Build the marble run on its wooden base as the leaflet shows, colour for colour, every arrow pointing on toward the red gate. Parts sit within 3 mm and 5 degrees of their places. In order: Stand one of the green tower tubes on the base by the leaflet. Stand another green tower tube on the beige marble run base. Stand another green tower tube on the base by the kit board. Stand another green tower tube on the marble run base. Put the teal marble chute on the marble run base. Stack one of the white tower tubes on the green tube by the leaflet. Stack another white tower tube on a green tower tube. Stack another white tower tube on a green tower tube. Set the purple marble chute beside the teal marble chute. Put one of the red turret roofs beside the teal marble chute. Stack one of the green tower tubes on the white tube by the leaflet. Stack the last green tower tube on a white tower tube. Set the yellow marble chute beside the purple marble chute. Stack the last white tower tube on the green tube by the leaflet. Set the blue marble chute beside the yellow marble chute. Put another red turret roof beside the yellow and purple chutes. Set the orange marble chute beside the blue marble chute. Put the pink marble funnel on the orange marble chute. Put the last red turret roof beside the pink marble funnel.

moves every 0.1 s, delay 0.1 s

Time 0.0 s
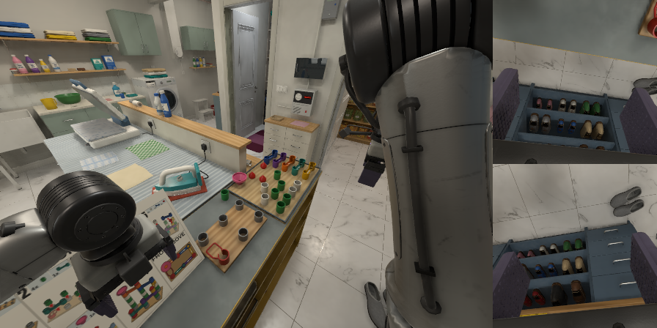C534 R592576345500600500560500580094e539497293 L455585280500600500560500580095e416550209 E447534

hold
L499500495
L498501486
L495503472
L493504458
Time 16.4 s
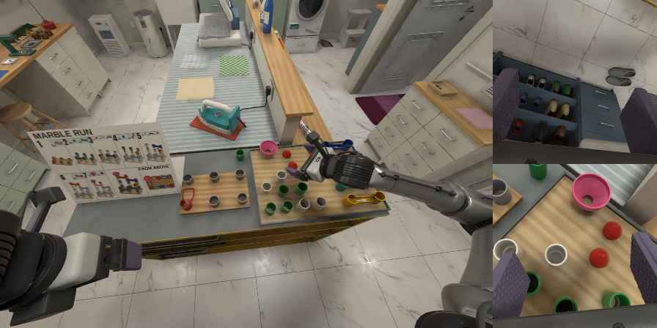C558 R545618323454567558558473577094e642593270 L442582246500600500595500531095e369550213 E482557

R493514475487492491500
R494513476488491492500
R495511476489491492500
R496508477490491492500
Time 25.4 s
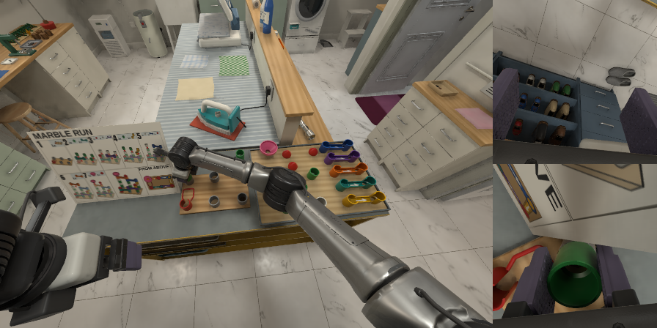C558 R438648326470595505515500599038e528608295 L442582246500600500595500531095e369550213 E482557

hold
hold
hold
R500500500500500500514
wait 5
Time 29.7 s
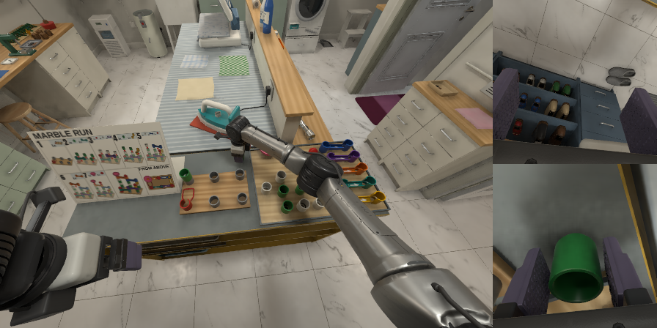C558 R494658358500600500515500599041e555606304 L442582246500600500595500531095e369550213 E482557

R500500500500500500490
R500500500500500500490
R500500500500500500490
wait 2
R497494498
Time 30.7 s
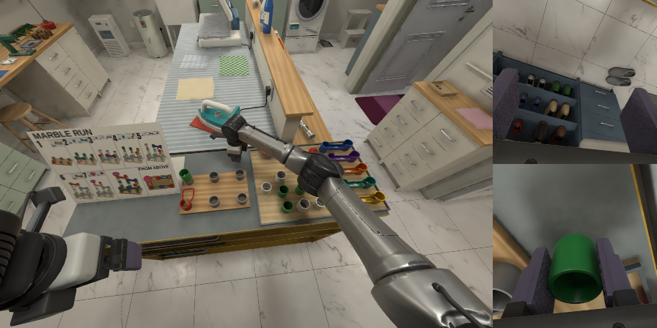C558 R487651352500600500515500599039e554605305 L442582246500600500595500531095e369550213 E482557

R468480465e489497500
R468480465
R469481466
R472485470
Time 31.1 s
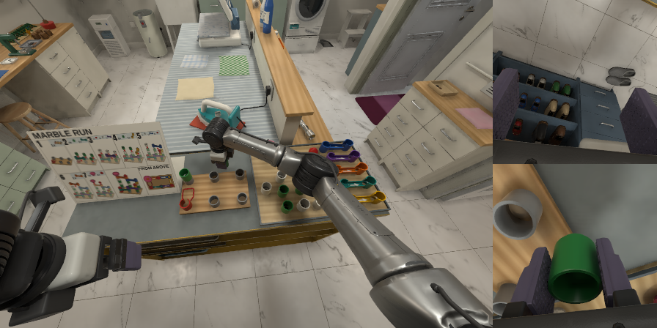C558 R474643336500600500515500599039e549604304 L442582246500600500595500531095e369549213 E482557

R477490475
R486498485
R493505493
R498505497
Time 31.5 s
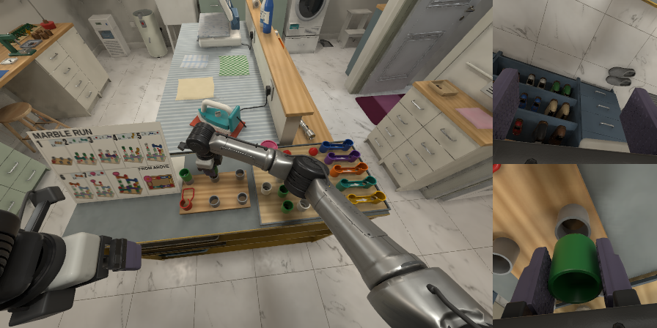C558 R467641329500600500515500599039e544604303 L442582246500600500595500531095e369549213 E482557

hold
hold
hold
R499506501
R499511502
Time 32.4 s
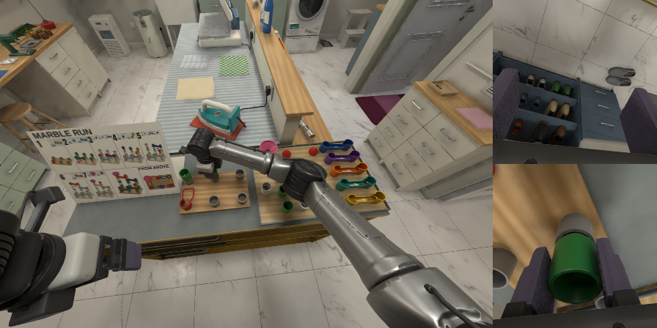C558 R467647329500600500515500599039e543607301 L442582246500600500595500531095e369549213 E482557

R500504500
hold
hold
R500500500
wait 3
R500500500500500500513
hold
hold
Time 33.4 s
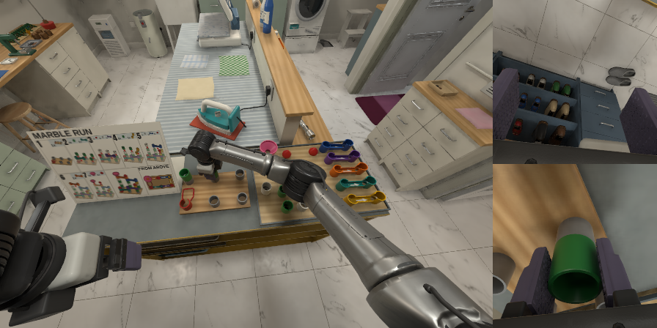C558 R467648329500600500515500599039e543607301 L442582246500600500595500531095e369549213 E482557

hold
hold
hold
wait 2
R500492500
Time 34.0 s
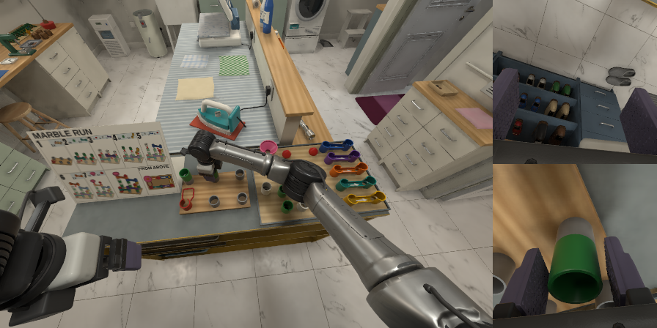C558 R467648329500600500515500599052e543607301 L442582246500600500595500531095e369549213 E482557

R501483500
R506474499
R514471497500502500500
R528481493500507500500
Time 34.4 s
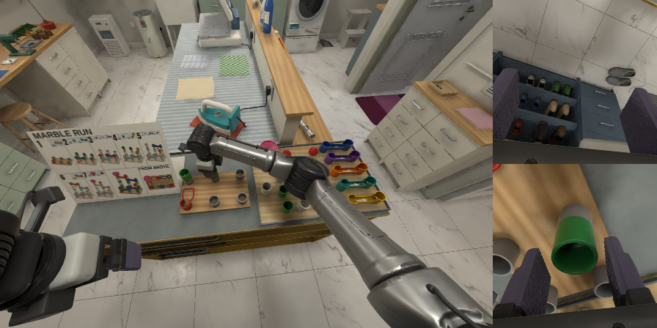C558 R470638328500600500516500599052e547604303 L442582246500600500595500531095e369549213 E482557

R542494490500512500500e545500508
R550504487500515500500e556496508
R554506487499517500500e558497503
R553507486499519500500e554503497
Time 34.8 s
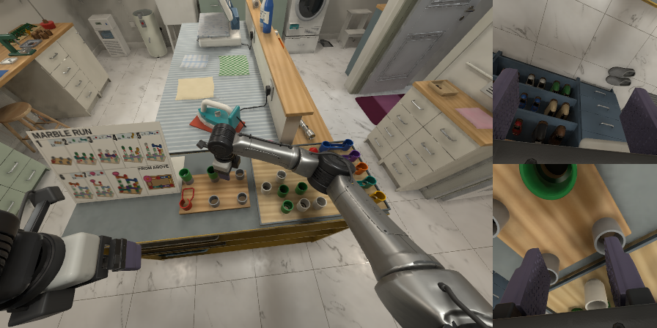C558 R490637324499600501537500593052e569604306 L442582246500600500595500531095e369549213 E482557

R552508486499520500500
R552508486499520500500
R552507486499520499500
R553507486499519499500
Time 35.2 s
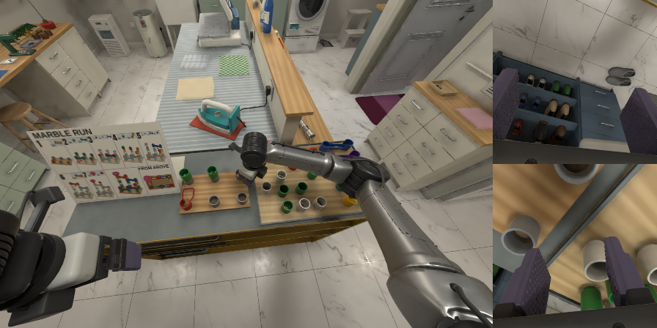C558 R512640318500600500562500578052e591607301 L442582246500600500595500531095e369549213 E482557

R554507487500518500500
R550507488500516500500
R544506489499512500500
R531504492499507500500
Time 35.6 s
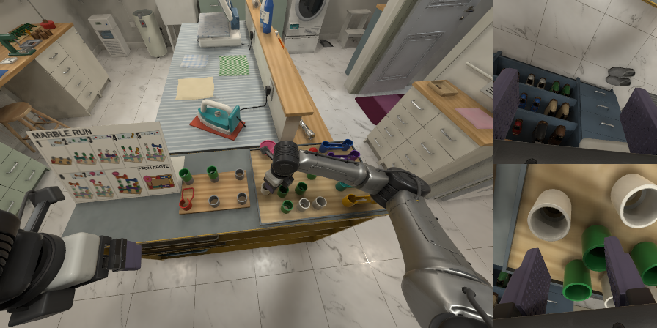C558 R534643313500600500579500561052e613606292 L442582246500600500595500531095e369549213 E482557

R519502495
R508501498500501499500
hold
hold
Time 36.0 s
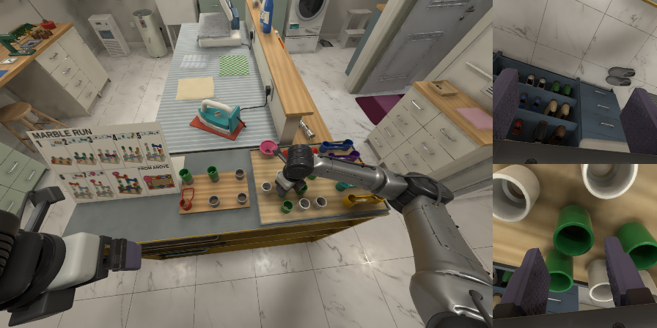C558 R539643311500600500581500559052e617605289 L442582246500600500595500532095e369549213 E482557

hold
hold
R499508501
R498516503
R498523503
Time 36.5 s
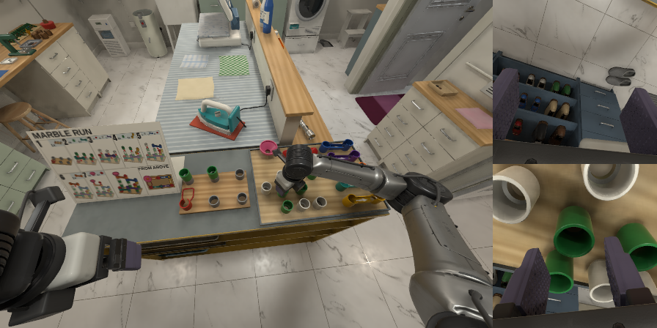C558 R539645312500600500581500559052e617607289 L442582246500600500595500531095e369549213 E482557

R499526502500500500480
R500521501
R501514500
R500507500
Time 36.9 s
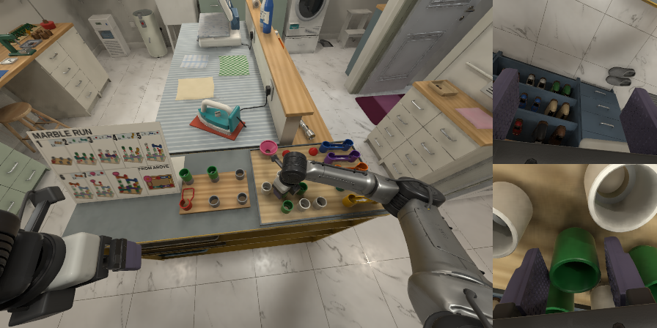C558 R538655313500600500580500559052e616610288 L442582246500600500595500531095e369549213 E482557

hold
hold
R500500500500500500490
R500500500500500500490
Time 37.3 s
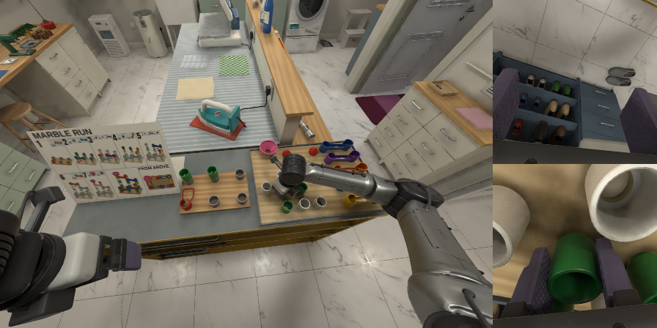C558 R538656313500600500581500559039e616611288 L442582246500600500595500531095e369549213 E482557

R500500500500500500490
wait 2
R500491500
R499481500
R495473499
R490470498500501500500e493489511
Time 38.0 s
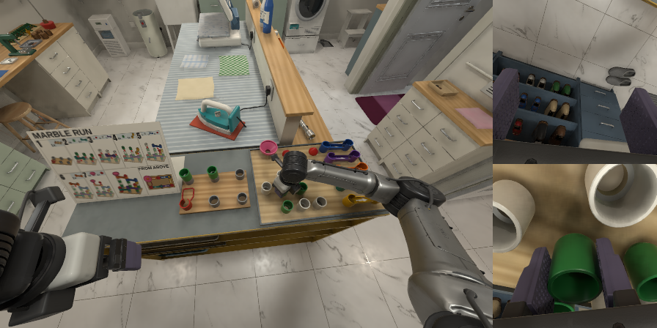C558 R537649312500600500581500559039e615608289 L442582246500600500595500531095e369549213 E482557

R483473497500507500500
R476478496500513500500
R469486495500518500500e471504515
R462493494500523501500e467498518
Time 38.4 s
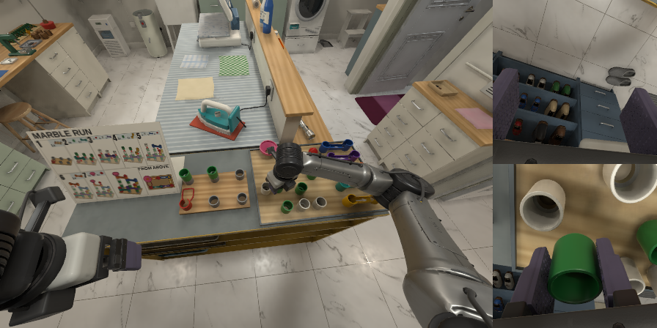C558 R528639310500600500590500544039e606607295 L442582246500600500595500531095e369549213 E482557

R453496492500530501500e459493521
R446498491500534500500e451493521
R448501491500531500500e451496517
R456504492500524501500e458503509
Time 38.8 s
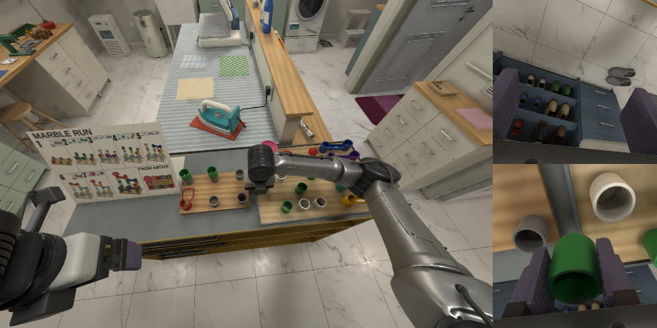C558 R506639307500600500600500500039e587605303 L442582246500600500595500531095e369549213 E482557

R472507494500515501500e472507502
R486509497500507500500
R495506499
hold
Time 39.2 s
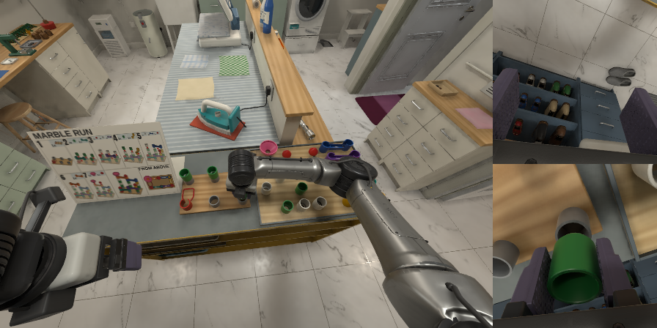C558 R498642305500600500599500485039e578608304 L442582246500600500595500531095e369550213 E482557

hold
hold
R500506500
R500511500
R500512499
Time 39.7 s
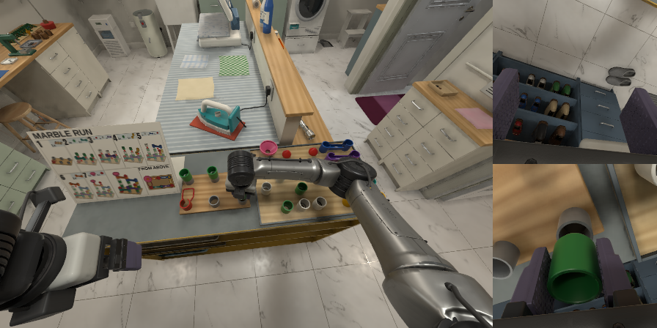C558 R498644305500600500599500485039e579609303 L442582246500600500595500531095e369550213 E482557

R500510500
R500509501
R500508500
R500505500
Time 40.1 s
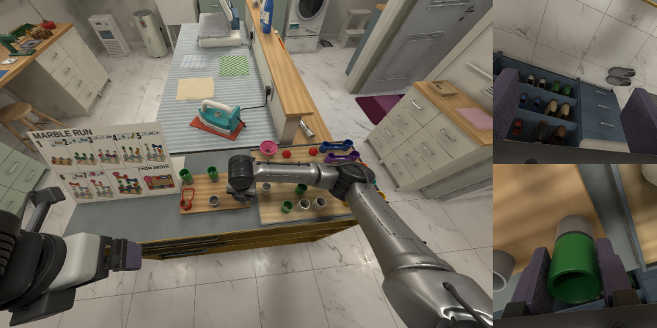C558 R498648305500600500599500485039e579611302 L442582246500600500595500532095e369550213 E482557

hold
hold
hold
R500500500
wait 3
R500500500500500500513
hold
hold
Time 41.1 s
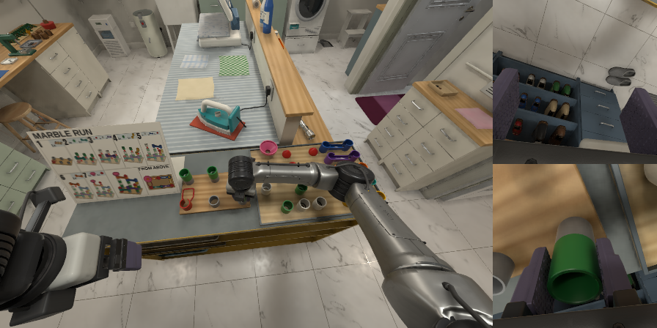C558 R497648305500600500599500485039e579611302 L442582246500600500595500531095e369550213 E482557

hold
hold
hold
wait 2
R500493500
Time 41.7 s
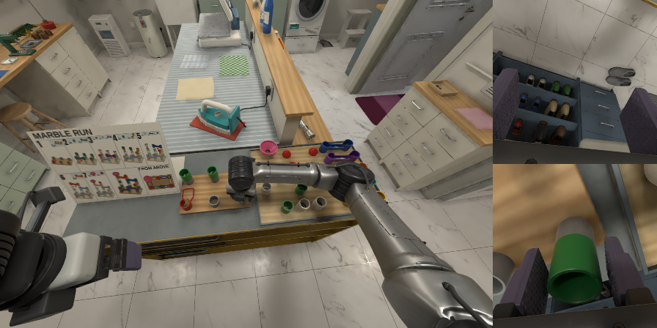C558 R497648305500600500599500485052e579611302 L442582246500600500595500531095e369550213 E482557

R500484500
R500470500500501500500
R501461500500503500500e501470513
R507465499500506500500e508462514
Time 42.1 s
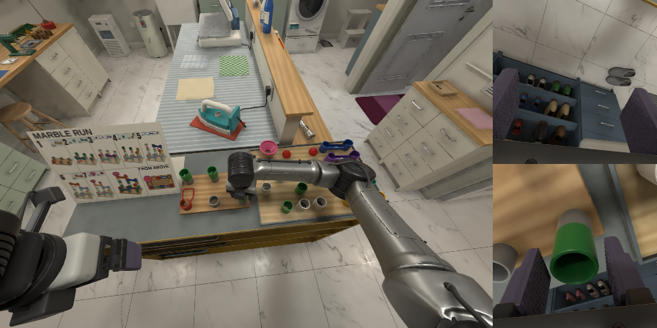C558 R497639305500600500599500484052e578604306 L442582246500600500595500531095e369550213 E482557

R515477498500510500500e516471508
R524493494499514500500e524490499
R530505492499517500500e530501493
R532510492500518500500
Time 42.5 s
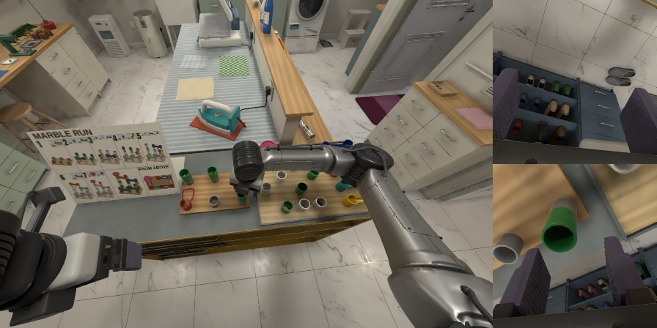C558 R505631303500600500595500467052e588597306 L442582246500600500595500531095e369550213 E482557

R531511493500518500500
R530511493500518500500
R531512493500519500500
R532512493500519500500
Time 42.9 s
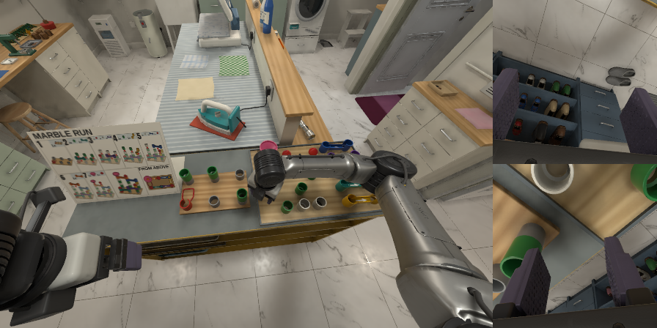C558 R519636300500600500582501443052e602600300 L442582246500600500595500531095e369550213 E482557

R533512493499518500500
R533512492499516500500
R531512493500514499500
R524509495500509499500
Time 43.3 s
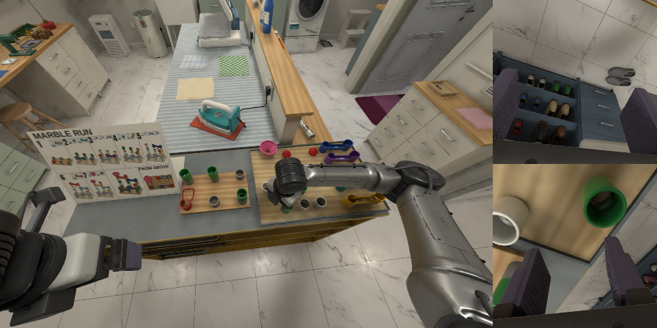C558 R533642297500600500564500423052e617600292 L442582246500600500595500531095e369550213 E482557

R515506497500504500500
R507502499
R502501499
hold
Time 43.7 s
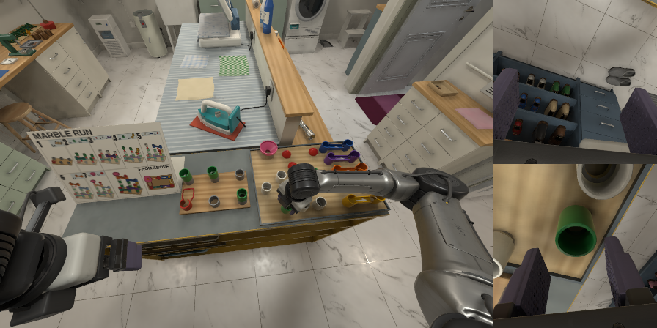C558 R539644296500600500559500419052e621599290 L442582246500600500595500532095e369550213 E482557

hold
hold
R502507501
R504515502
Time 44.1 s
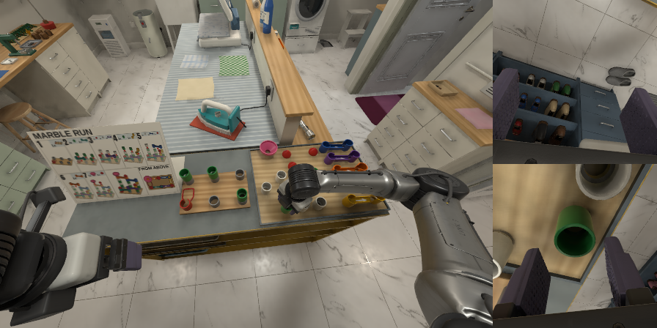C558 R539645296500600500559500420052e621600289 L442582246500600500595500532095e369550213 E482557

R504522501
R502525500500500500480
R500521500
R500514500e499502500
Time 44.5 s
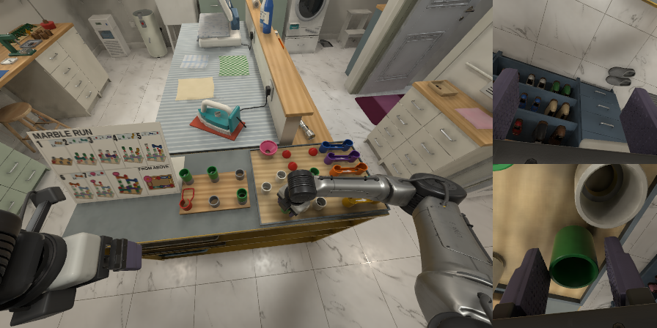C558 R540655296500600499560500420052e622604287 L442582246500600500595500531095e369550213 E482557

R500507500
hold
R500500500
R500500500500500500490
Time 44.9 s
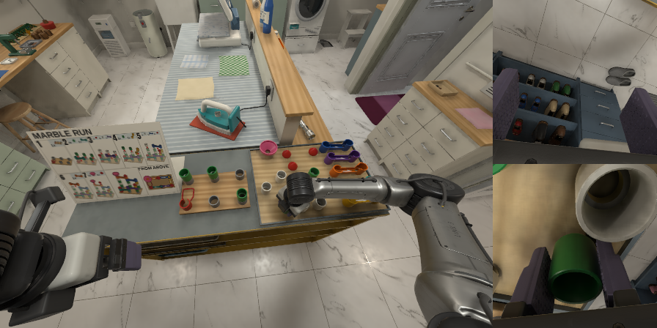C558 R540656296500600500560500420039e621603288 L442582246500600500595500531095e369549213 E482557

R500500500500500500490
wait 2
R499491501
R498482502
R493475506
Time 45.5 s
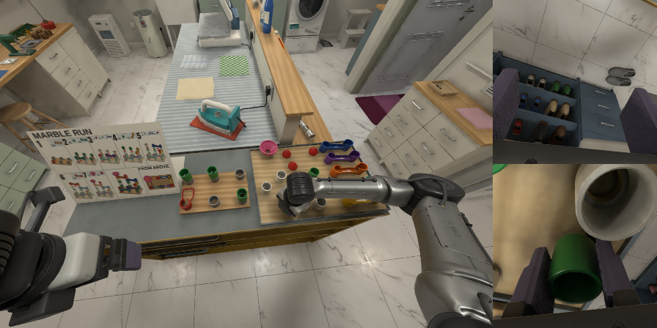C558 R540653296500600500560500420039e621602288 L442582246500600500595500531095e369549213 E482557

R488474510
R482476515
R477480519
R471484524
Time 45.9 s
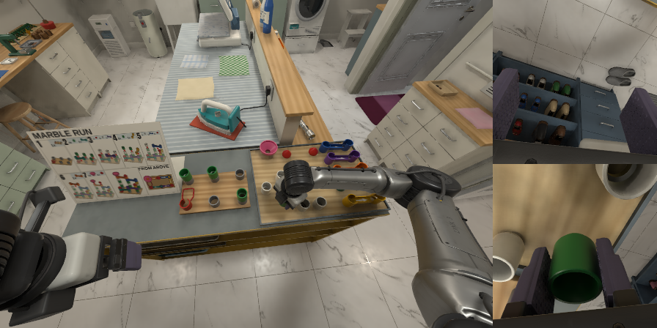C558 R534643301500600500560500420039e614600294 L442582246500600500595500531095e369549213 E482557

R465489528
R460494532
R458497535e456498519
R457498536
